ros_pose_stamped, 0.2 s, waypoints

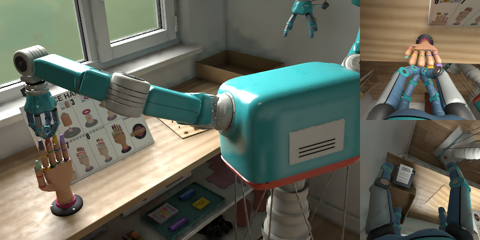R 437 -324 328, 0 0 -100, 0 100 0, 126, tips 0 -73 123, 72 0 123, 0 72 123, -72 0 123. L 134 730 267, -4 4 -100, 93 -37 -6, 0, tips 0 6 121, 6 0 122, 0 -6 122, -7 0 121. Base. Camera -935 692 797, 84 -28 -46, -35 -93 -7
right_pose: {position: {x: 0.4373, y: -0.3238, z: 0.3283}, orientation: {x: 0.000, y: -1.000, z: 0.000, w: 0.001}}
right_gripper: {position: 0.1261}
right_thumb: {thumb_x: 0.0000, thumb_y: -0.0726, thumb_z: 0.1232}
right_index: {index_x: 0.0724, index_y: 0.0000, index_z: 0.1233}
right_middle: {middle_x: 0.0000, middle_y: 0.0724, middle_z: 0.1233}
right_ring: {ring_x: -0.0724, ring_y: 0.0000, ring_z: 0.1233}
left_pose: {position: {x: 0.1344, y: 0.7297, z: 0.2669}, orientation: {x: -0.828, y: -0.560, z: 0.005, w: 0.030}}
left_gripper: {position: 0.0000}
left_thumb: {thumb_x: 0.0000, thumb_y: 0.0060, thumb_z: 0.1211}
left_index: {index_x: 0.0061, index_y: 0.0000, index_z: 0.1216}
left_middle: {middle_x: 0.0000, middle_y: -0.0060, middle_z: 0.1218}
left_ring: {ring_x: -0.0070, ring_y: 0.0000, ring_z: 0.1212}
base: {forward: 0.0000, left: 0.0000, turn_left: 0.000}

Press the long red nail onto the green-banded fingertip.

right_pose: {position: {x: 0.4374, y: -0.3239, z: 0.3281}, orientation: {x: 0.000, y: -1.000, z: 0.000, w: 0.000}}
left_pose: {position: {x: 0.1351, y: 0.7296, z: 0.2646}, orientation: {x: -0.828, y: -0.560, z: 0.005, w: 0.030}}
left_thumb: {thumb_x: -0.0010, thumb_y: -0.0201, thumb_z: 0.0981}
left_index: {index_x: -0.0319, index_y: -0.0030, index_z: 0.0776}
left_middle: {middle_x: -0.0010, middle_y: 0.0340, middle_z: 0.0738}
left_ring: {ring_x: 0.0319, ring_y: -0.0020, ring_z: 0.0723}
base: {forward: 0.0000, left: 0.0001, turn_left: 0.000}
